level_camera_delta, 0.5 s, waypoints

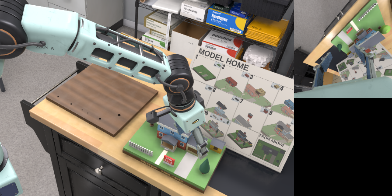R 165 679 592, 28 95 16, -50 0 87, 90. Base. Camera 865, 4 66 75, 100 -6 0

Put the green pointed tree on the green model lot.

done
